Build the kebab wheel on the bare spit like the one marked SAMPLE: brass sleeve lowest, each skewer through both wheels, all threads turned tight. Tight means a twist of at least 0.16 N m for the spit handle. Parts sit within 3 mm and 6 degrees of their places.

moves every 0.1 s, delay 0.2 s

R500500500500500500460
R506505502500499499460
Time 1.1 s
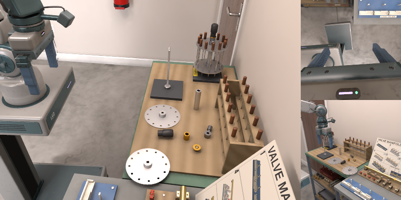C538 R437585380500600499495499400110e369506433

R516512505500498497460
R527520508500496495470
R535526510500494494500
R540529512500494493500
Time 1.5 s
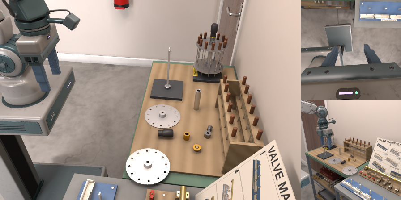C538 R443590382504600499498499400044e373505433

R542531512500494492500
R542531513501494492500
R543531513501493492500
R543531513501493492500
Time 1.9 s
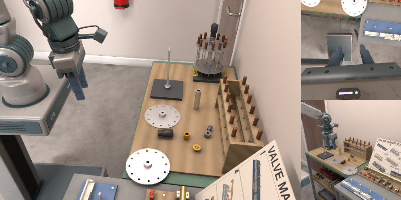C538 R460603387514599501507500400044e389504433

R543531513501494492500
R543531513501494491500
R543531513502493491500
R542530513502493492500
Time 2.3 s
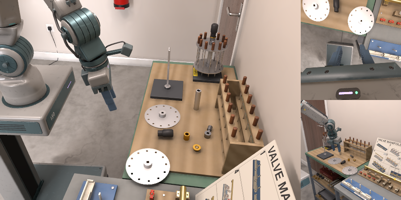C538 R479617392525597504517499401044e410507435

R542530513502494492500
R543530514502494492500
R543530514502494492500
R543530514503493492500
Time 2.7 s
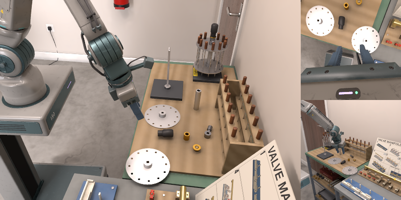C538 R496630398534594509526500403044e427514432

R542530513503493491500
R543530513503494491500e533525484
R543529514503494492500
R542528514503494492500
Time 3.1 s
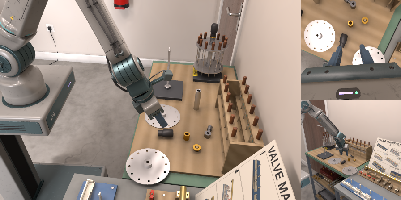C538 R514643403543589516535500406044e442524426

R539527512503494492500
R533522511503495494500
R527517509502496495500
R517510506501497496500
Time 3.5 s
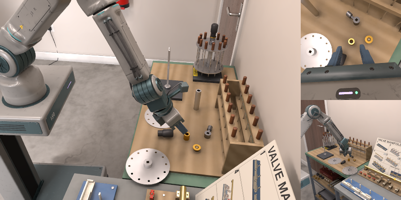C538 R530655409549584524543500410044e454536419

R507504502501499498500
hold
hold
R500501500
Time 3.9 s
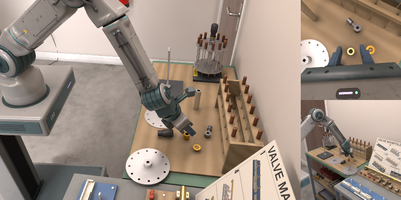C538 R535658410551582526545500411044e457540418

R499510500
R499520501499500501500
R499523501
R500520501
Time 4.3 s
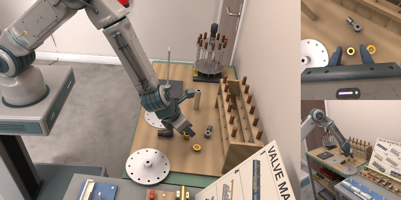C538 R534662410551582525545500411044e459542417

R499512499
hold
hold
R500500501500500500460
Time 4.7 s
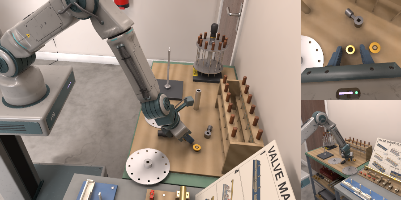C538 R534668410550583525545499411044e461545415

R500500501500500500460
R500500500500500500464
hold
hold
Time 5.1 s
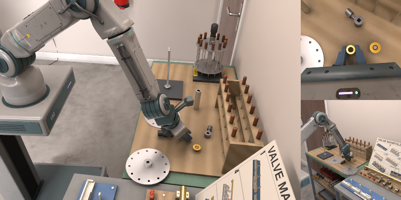C538 R534668410550583525545499411021e461545415

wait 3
R500487502
R499474506500498500500
R497466518500494500500
R494464530500491500500
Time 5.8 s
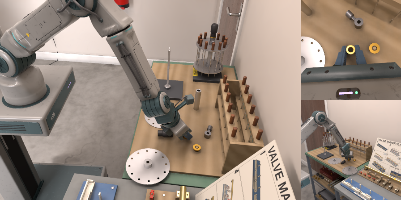C538 R534663411550583526546499411021e459542417

R493465539500489500500
R492467543500487500500
R492469544500487500500e485481525
R492469544500487500500
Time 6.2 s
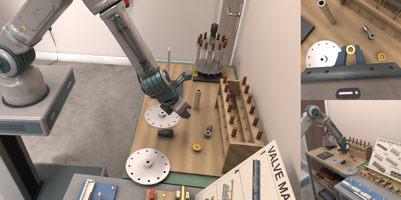C538 R532648427546583533559499420021e452532425

R492468545500487500500
R492468544500486500500
R492469544500486500500
R492469544501487500500
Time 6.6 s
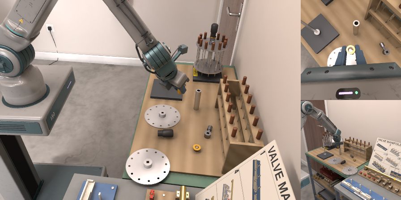C538 R529634446539583541574499433021e445524435

R492469544501487500500
R491469543500487500500
R492468543500487500500
R491469544500487501500
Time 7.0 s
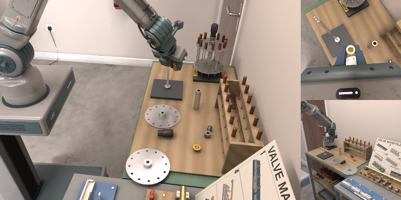C538 R525621465530582548586499448021e438519441

R492472543500487501500e492496515
R492478539500488500500e495498514
R495495526501492500500
R497510512501496500500
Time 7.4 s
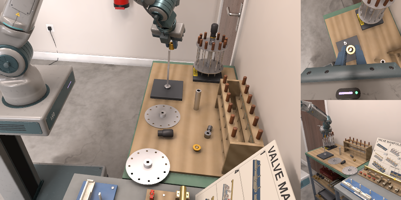C538 R522609483520583552594499465021e434517447

R500511504
R500504501
hold
hold
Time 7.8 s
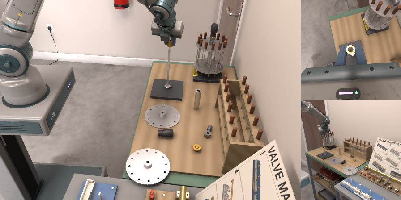C538 R522612486518582554595500469021e436519448

R500504500
R499508500
R499510500
R500510499
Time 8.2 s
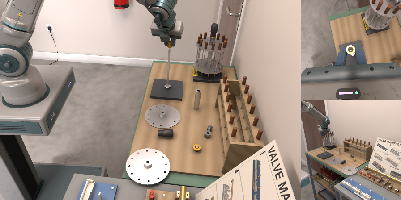C538 R521614486518583554595500469021e436519448

R500512499
R500517499
R500528500
R500538500
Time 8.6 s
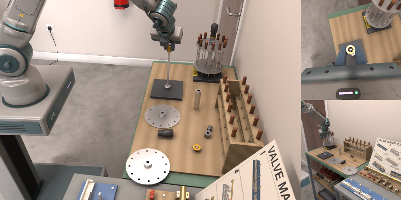C538 R521620486518582554595500469021e439521448

R500545500
R500547499
R500548500e526522498
R500547500e525524498
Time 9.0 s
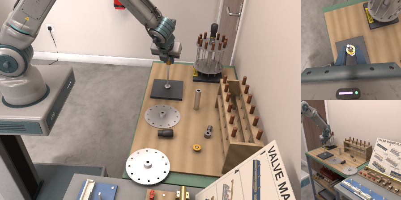C538 R521638486518583554595500469021e449528446

R500544500e524524496
R500538499e521522494
R500527499
R500516500
